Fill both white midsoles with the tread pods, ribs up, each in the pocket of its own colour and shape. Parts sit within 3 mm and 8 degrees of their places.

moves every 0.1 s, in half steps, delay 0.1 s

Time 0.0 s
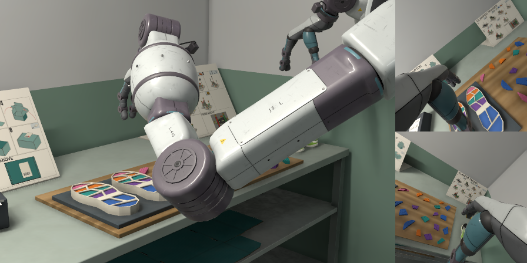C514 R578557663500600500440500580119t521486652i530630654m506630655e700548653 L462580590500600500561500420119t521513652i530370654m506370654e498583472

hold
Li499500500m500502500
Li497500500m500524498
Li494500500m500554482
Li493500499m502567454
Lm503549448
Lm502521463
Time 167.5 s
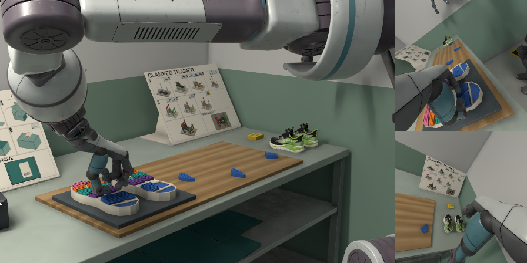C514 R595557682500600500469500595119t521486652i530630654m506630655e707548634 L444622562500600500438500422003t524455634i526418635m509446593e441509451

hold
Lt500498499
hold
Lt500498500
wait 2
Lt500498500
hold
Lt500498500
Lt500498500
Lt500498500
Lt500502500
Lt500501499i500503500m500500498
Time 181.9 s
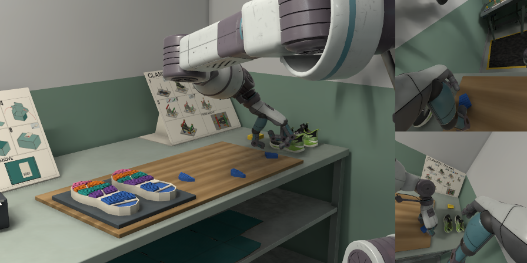C514 R595557682500600500469500595119t521486652i530630654m506630655e707548634 L562630690500600500400500506027t524475634i525409635m509446593e492544600

L498500501502500499500
hold
L500502500500500500500
hold
L500500500
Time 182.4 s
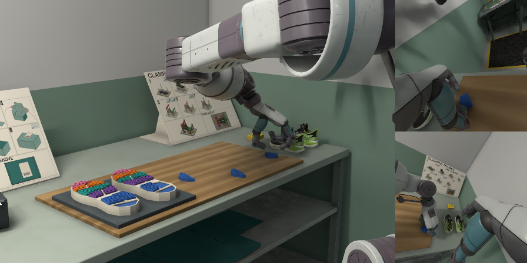C514 R595557682500600500469500595119t521486652i530630654m506630655e707548634 L562630690500600500400500506027t524475634i525409635m509446593e492545600

L499506498
L499516498
L499524498
L498520501
L498514501t500496500i500504500
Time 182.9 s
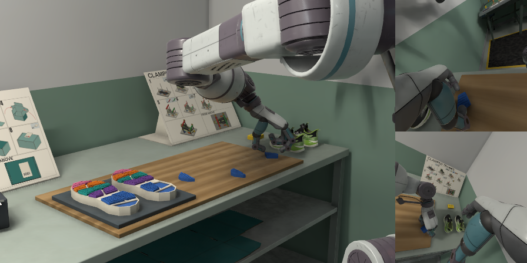C514 R595557682500600500469500595119t521486652i530630654m506630655e707548634 L561633690500600500400500506027t524475634i525409635m509446593e493547599

L500510500t501494500i501505500
Li501505500
Li501505500
Lt500501499i500501499
Lt500499498i500503498m500500498
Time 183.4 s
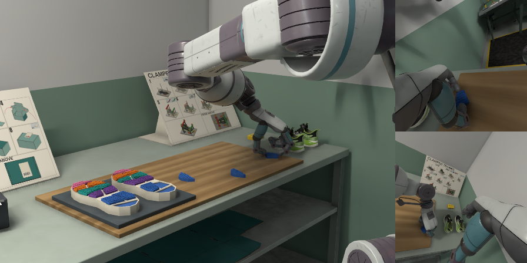C514 R595557682500600500469500595119t521486652i530630654m506630655e707548634 L561635690500600500400500506021t524471634i525414636m509446593e493548599

L500502500t500497498i500504498m500501496
Lt501495499i501505499
L500498500t500495499i501506499m500500496
L500490500m500500496
L499478498t500494498i501506498m500500496
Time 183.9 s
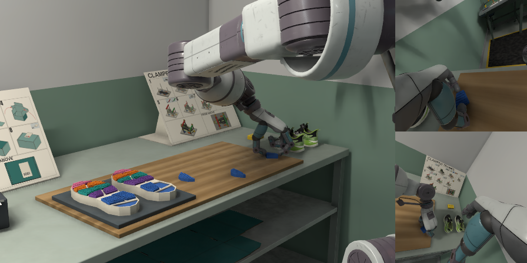C514 R595557682500600500469500595119t521486652i530630654m506630655e707548634 L561635690500600500400500506020t524471634i525415635m509446588e493548599

L491466492500494500500m500500496e470474490
L483464480500484500500e449468479
L465476464500472500500m500500496e422472456
L449492446500460500500e403476435
L430500428500446500500m500499497e384468410
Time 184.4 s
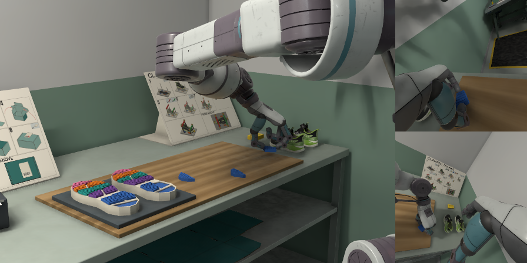C514 R595557682500600500469500595119t521486652i530630654m506630655e707548634 L556628685499600500400499491020t524471634i526414635m509446582e477541591

L420498415502436499500e379452396
L421498412500436497500e393444398
L428500419500442497500m500499499e415440411
L434498427499446498500e432440421
L438498431499448498500e442468416
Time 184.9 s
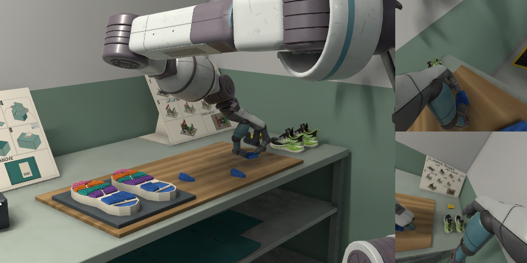C514 R595557682500600500469500595119t521486652i530630654m506630655e707548634 L537628664499600501419500442021t524471634i526414635m509444579e452526567

L441500432497450500500e444516399
L437500430497448500500e446546385
L428496424499442498500
L421490419500438500500
L418480414501432502500
